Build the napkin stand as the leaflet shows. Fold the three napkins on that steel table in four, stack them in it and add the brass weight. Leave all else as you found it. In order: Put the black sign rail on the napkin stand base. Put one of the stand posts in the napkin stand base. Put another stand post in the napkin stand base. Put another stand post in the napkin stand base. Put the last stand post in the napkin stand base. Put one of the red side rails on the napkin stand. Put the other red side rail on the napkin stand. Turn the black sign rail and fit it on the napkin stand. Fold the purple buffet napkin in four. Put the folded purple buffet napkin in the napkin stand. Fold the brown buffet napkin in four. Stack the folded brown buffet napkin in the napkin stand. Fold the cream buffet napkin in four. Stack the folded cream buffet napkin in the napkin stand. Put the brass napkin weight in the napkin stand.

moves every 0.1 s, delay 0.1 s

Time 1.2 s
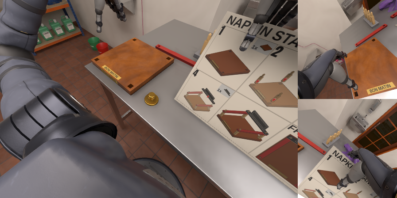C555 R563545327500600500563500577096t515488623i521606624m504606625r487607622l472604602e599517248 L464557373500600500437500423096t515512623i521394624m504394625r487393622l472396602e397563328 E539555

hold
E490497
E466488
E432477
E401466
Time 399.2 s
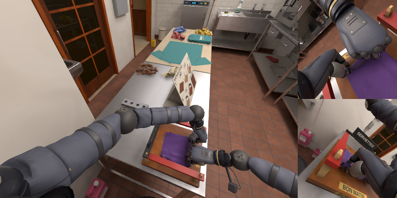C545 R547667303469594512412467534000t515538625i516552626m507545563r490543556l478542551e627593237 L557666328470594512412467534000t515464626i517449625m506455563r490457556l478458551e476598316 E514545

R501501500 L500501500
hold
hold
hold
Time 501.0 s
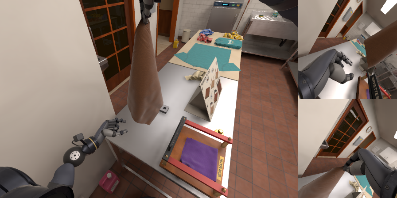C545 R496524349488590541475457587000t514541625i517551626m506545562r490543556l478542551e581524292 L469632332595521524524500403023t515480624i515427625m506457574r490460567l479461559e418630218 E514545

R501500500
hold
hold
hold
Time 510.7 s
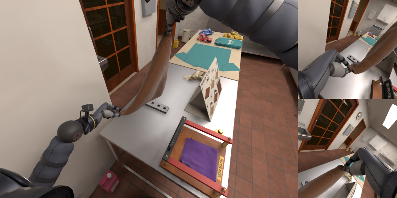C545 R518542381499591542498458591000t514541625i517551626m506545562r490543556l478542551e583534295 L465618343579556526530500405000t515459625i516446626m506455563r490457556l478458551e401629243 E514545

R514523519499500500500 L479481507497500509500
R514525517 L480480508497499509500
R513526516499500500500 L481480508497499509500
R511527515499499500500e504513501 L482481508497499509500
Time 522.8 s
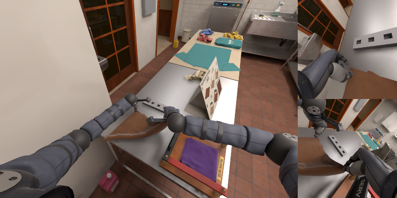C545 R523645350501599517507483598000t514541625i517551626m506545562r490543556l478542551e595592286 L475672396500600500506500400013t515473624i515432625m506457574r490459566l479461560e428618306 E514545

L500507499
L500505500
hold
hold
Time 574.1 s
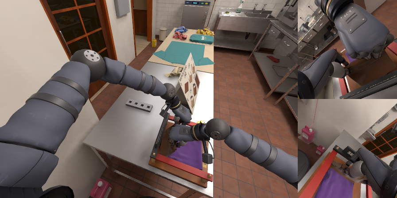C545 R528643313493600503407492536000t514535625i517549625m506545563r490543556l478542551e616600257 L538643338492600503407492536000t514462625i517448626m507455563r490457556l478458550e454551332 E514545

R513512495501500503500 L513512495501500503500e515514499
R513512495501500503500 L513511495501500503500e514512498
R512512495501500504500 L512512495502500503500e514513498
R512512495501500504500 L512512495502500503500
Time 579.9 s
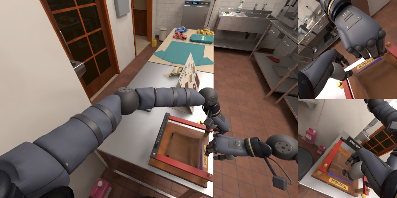C545 R564635299485599507408483536008t515531624i515563625m507543574r490540566l478539559e633581221 L573635324491600504407491536007t515469625i515437625m507457574r490460566l479461560e478579323 E514545

R496471501498500495500 L495471502499500497500e490485508
R497480501498500496500 L497480501499500498500e495490505
R499489500 L499489501e498495502
Le499499500
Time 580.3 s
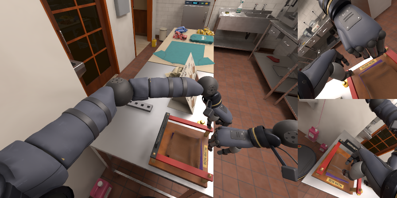C545 R563624299492600504407492536008t515531624i515563625m507543574r490540566l478539559e634578225 L571624325495600502407495536007t515469625i515437625m507457574r490460566l479461560e474572327 E514545

hold
R500500500
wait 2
R499500501
R499499501
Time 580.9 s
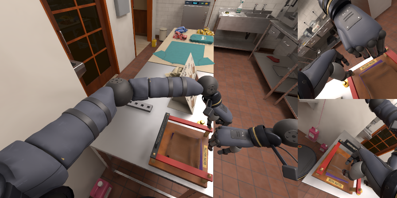C545 R563624299492600503407492536008t515531624i515563625m507543574r490540566l478539559e634578225 L571624325495600502407495536007t515469625i515437625m507457574r490460566l479461560e473572327 E514545

hold
hold
hold
Le500494501
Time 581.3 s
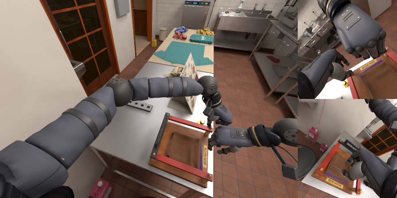C545 R563624299492600503407492536008t515531624i515563625m507543574r490540566l478539559e633578226 L571624325495600502407495536007t515469625i515437625m507457574r490460566l479461560e473572327 E514545

Le500481502
Le501472502
Le504468502
Re501502500 Le505470500
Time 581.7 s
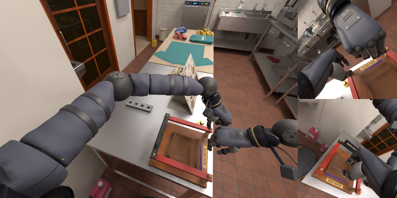C545 R563625299492600503407491536008t515531624i515563625m507543574r490540566l478539559e633578226 L571625325495600502407495536007t515469625i515437625m507457574r490460566l479461560e474566327 E514545

Le506471497
Le508470495
R499501499 Le507474494
L500499499e509476493
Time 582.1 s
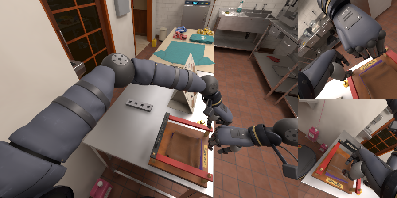C545 R563623299492600503407491536008t515531624i515563625m507543574r490540566l478539559e634577226 L571623325495600502407495536007t515469625i515437625m507457574r490460566l479461560e476552326 E514545

Le509478492
R500499500 L498498500e506481493
R500494502500503501500 L491493503500497499500e494485500
R500488503501507501500 L482486505499493498500e476484506
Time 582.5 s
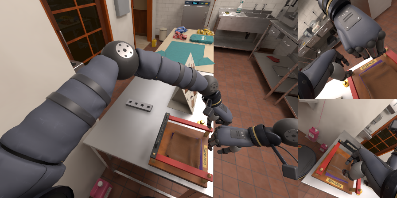C545 R563623299492600503407491536008t515531624i515563625m507543574r490540566l478539559e634577226 L571623325495600502407495536007t515469625i515437625m507457574r490460566l479461560e480543323 E514545

R500481505502512502500 L472476509499488496500e463476508
R500477506502515503500 L465470510499486495500
R501475507502516503500 L462468510499485495500
R502476508502516502500 L462469510499484495500
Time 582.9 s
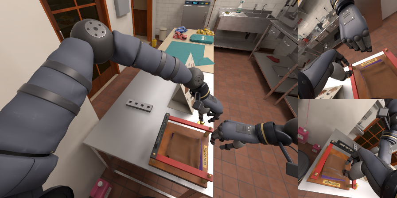C545 R564615302489599507416487553008t515531624i515563625m507543574r490540566l478539559e635574223 L558613329501600501402501518007t515469625i515437625m507457574r490460566l479461560e466532325 E514545

R503478510502516502500 L463471510499484495500
R503482511502516503500 L463475511499485496500
R503487510502514502500 L463483510500485497500
R502491509502512501500 L465490509501485497500
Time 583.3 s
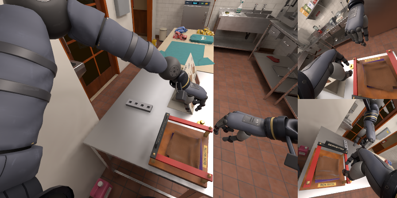C545 R564607306488599512430483569008t515531624i515563625m507543574r490540566l478539559e635571221 L544602333508600501400508497007t515469625i515437625m507457574r490460566l479461560e449516321 E514545

R502493508502511501500 L466495508502484497500
R502495506502510501500 L469498507502485497500
R502497504502507501500 L479499504502490498500
R501499503501505500500 L488500503501494499500e498493492
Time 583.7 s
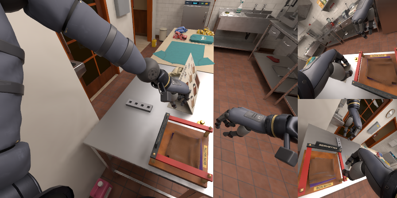C545 R566603310489598517444479580008t515531624i515563625m507543574r490540566l478539559e635570221 L528599337513599506405514473007t515469625i515437625m507457574r490460566l479461560e443503311 E514545

R501500503501503500500 L492501503501496500500e494499498
R500499503501503500500 L492500503501496500500e489503502
R500499502500503500500 L490500502501496500500e486504503
R500499501500503500500 L488502502500495500500e485505503
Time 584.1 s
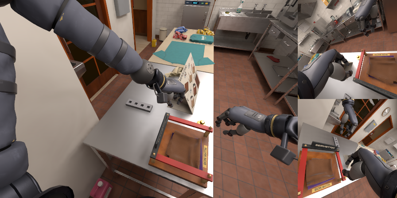C545 R566603311490598519448478583008t515531624i515563625m507543574r490540566l478539559e635570221 L525599338514599508407516467007t515469625i515437625m507457574r490460566l479461560e440501309 E514545

R500499502501503500500 L488501502500496500500
R501499503501504500500 L486500502501494499500
R502498506502507501500 L478500505502489498500
R502498508502510501500 L469501507502486497500
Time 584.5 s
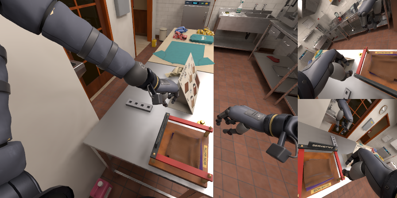C545 R566602312491597521453477585008t515531624i515563625m507543574r490540566l478539559e635571222 L519599339514598510411517459007t515469625i515437625m507457574r490460566l479461560e434503310 E514545

R502498509502511501500 L465501508502484497500
R501497510503511501500 L464501508502484497500
R502498510503511501500 L466501507502484497500e461517497
R504498510502511501500 L467501507503484497500e461521496
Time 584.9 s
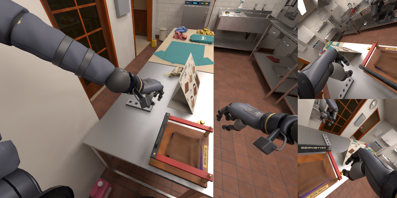C545 R568601316493596526468473591008t515531624i515563625m507543574r490540566l478539559e635573224 L504599343516597517424523440007t515469625i515437625m507457574r490460566l479461560e418507309 E514545

R503498510502511500500 L466501508503484498500e463522494
R503498510502511500500 L466501508502484498500e462525493
R502498509503511501500e497506512 L466501508502485497500e461531493
R502498509503511501500e497506512 L466501508502484497500e462535491
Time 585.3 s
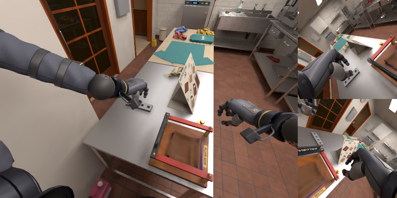C545 R569600320496596529482470594008t515531624i515563625m507543574r490540566l478539559e634577229 L491599346515596523439528426007t515469625i515437625m507457574r490460566l479461560e401518307 E514545

R502498510502511500500 L466501507502484497500e465536488
R502499509502510500500 L469501507502485498500e471533488
R502499507502508501500 L476501506502489498500e478527489
R502500504501506501500 L484501504501492499500e486520493
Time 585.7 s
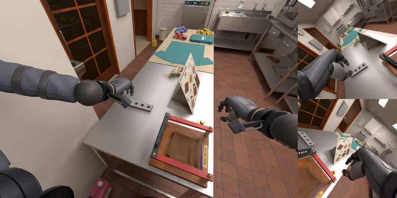C545 R570600325500594534499466594008t515531624i515563625m507543574r490540566l478539559e632580235 L476600351513594530461533414007t515469625i515437625m507457574r490460566l479461560e386533302 E514545

R502500502 L493500501e494510497
Le500502500
hold
hold
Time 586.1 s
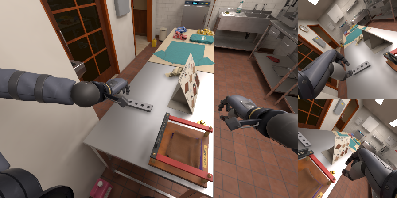C545 R571600326501594534503466594008t515531624i515563625m507543574r490540566l478539559e631581237 L473600351512594531466534412007t515469625i515437625m507457574r490460566l479461560e382538300 E514545

hold
hold
Le498509500
Le495520500
Le492526499
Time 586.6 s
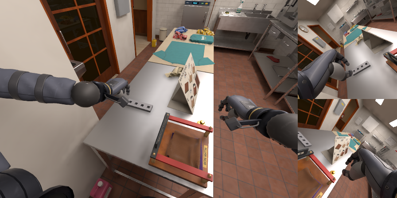C545 R571600326501594534503466594008t515531624i515563625m507543574r490540566l478539559e631581237 L473600351512594532465534413007t515469625i515437625m507457574r490460566l479461560e382540301 E514545

Le494524499
Le495521499
Le496520499
Le497521499
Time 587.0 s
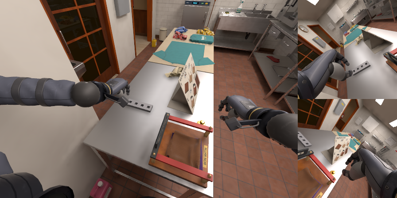C545 R571600326501594534503466594008t515531624i515563625m507543574r490540566l478539559e632581237 L473600351512594531465534412007t515469625i515437625m507457574r490460566l479461560e379550300 E514545

Le498519499
Re500501500 Le498518498
Re500499500 Le499518498
Le500517499
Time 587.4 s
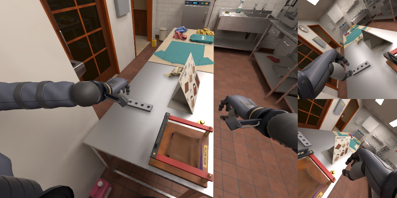C545 R571600326501594534503466594008t515531624i515563625m507543574r490540566l478539559e631581237 L473600351512594531465534412007t515469625i515437625m507457574r490460566l479461560e378558300 E514545

Le500517499
Le501518499
Le502519499
Le500519498
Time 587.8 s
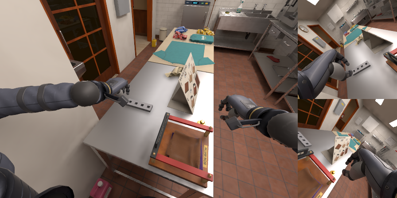C545 R571599326501594534503466594008t515531624i515563625m507543574r490540566l478539559e631581237 L473600351512594531465534412007t515469625i515437625m507457574r490460566l479461560e378565299 E514545

Le501520498
Le502522498
Le503522498
Le504522498
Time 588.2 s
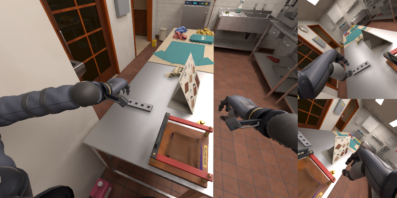C545 R571600326501594534503466594008t515531624i515563625m507543574r490540566l478539559e632581237 L473600351512594531465534413007t515469625i515437625m507457574r490460566l479461560e379574299 E514545

Le507526498
Le508529497
Le510529497
Le512533496
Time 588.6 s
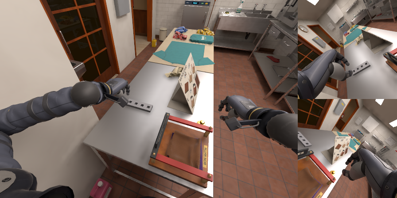C545 R571600326501594534503466594008t515531624i515563625m507543574r490540566l478539559e631581237 L473600351512594531465534413007t515469625i515437625m507457574r490460566l479461560e382585298 E514545

Le516536495
Le519537495
Le523538494
Le523534494
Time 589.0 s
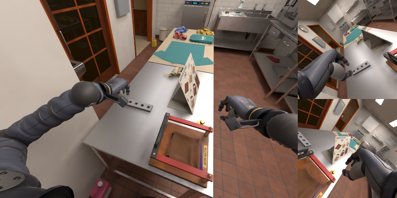C545 R571600326501594534503466594008t515531624i515563625m507543574r490540566l478539559e631581237 L473600351513594532465534413007t515469625i515437625m507457574r490460566l479461560e388600296 E514545

L500501500
L500501500500500500500
hold
hold
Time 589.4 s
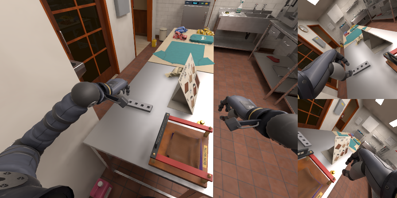C545 R571600326501594534503466594008t515531624i515563625m507543574r490540566l478539559e631581237 L472600351512594532465534413007t515469625i515437625m507457574r490460566l479461560e394609294 E514545

Re498507501
Re494518502
R499500500e490527503
Re487532503
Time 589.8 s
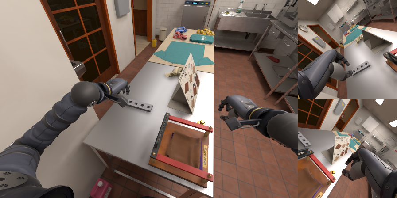C545 R571600326501594534503466594008t515531624i515563625m507543574r490540566l478539559e630585237 L473600351512594532465534413007t515469625i515437625m507457574r490460566l479461560e394609294 E514545

Re484534503
Re481536503
R500500500500500499500e477537505
Re473538507
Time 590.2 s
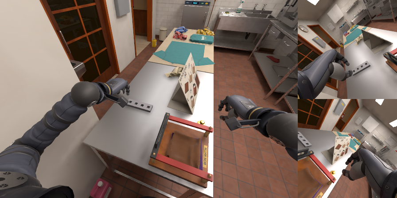C545 R570600326501594534503466594008t515531624i515563625m507543574r490540566l478539559e624599238 L473600351513594532465534413007t515469625i515437625m507457574r490460566l479461560e394609294 E514545

Re470537507
Re467536508
Re463535510
Re460532511
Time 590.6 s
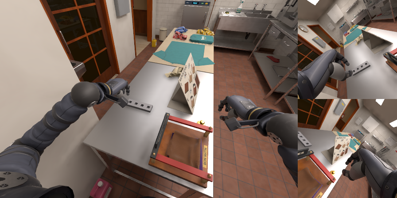C545 R571600326501594534502466594008t515531624i515563625m507543574r490540566l478539559e611615241 L473600351513594532465534413007t515469625i515437625m507457574r490460566l479461560e394609294 E514545

Re458528511
Re456525512
Re454522513
Re452518514
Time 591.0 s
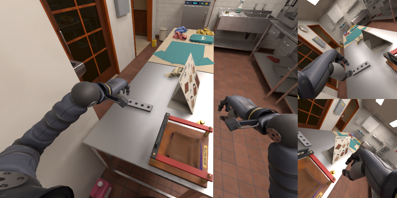C545 R571600326501594534502466594008t515531624i515563625m507543574r490540566l478539559e593628246 L473600351513594532465534413007t515469625i515437625m507457574r490460566l479461560e394609294 E514545

Re454513514
R500500500e472507509
Re491502503
hold
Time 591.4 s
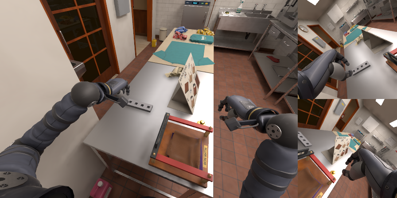C545 R571600326501594534502466594008t515531624i515563625m507543574r490540566l478539559e575633252 L473600351513594532465534413007t515469625i515437625m507457574r490460566l479461560e394609294 E514545

hold
hold
Le505507499
Le516518496
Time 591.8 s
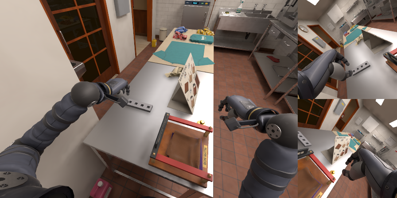C545 R571600326501594534503466594008t515531624i515563625m507543574r490540566l478539559e575633252 L473600351513594532465534413007t515469625i515437625m507457574r490460566l479461560e394609294 E514545

Le526527494
Le532529493
Le535528493
Le537526494
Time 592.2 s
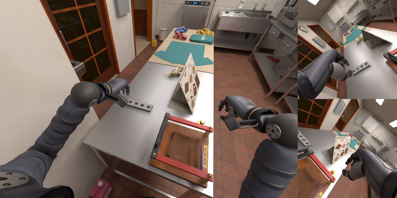C545 R571600326501594534502466594008t515531624i515563625m507543574r490540566l478539559e575633252 L473600351513594532465534413007t515469625i515437625m507457574r490460566l479461560e404619292 E514545

Le538523494
Le540520493
Le541518493
Le542515493
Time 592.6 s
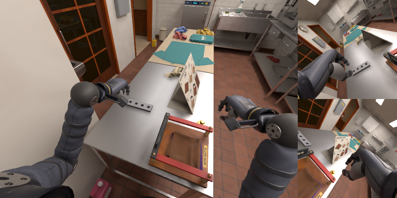C545 R571600326501594534502466594008t515531624i515563625m507543574r490540566l478539559e575633252 L473600351513594532465534413007t515469625i515437625m507457574r490460566l479461560e421629288 E514545

Le538511494
hold
hold
hold
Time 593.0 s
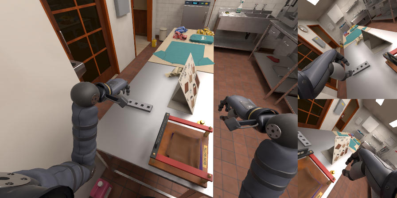C545 R571600326501594534503466594008t515531624i515563625m507543574r490540566l478539559e575633252 L472600351513594532465534413007t515469625i515437625m507457574r490460566l479461560e435633286 E514545

B500500498
B500500489
B500500472
R502500499 L502500499 B500500455
